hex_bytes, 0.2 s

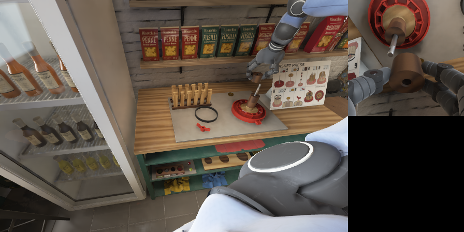R 461 365 718, 11 92 37, -97 1 26, 43, tips 0 -33 176, 15 32 178, -15 32 178. Base. Camera 639, 0 68 73, 100 0 0

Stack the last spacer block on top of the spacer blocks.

82A746800800800800D0E800800800800800800800800800800800800
